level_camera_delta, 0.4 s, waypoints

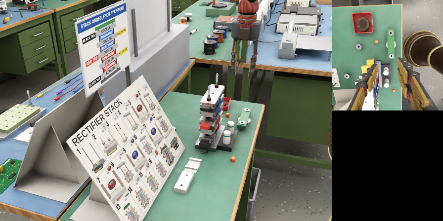R 266 472 1165, 0 100 -1, 94 0 -35, 46. Camera 703, -1 48 88, 100 2 0

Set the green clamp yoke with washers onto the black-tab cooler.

R529662523501500500500
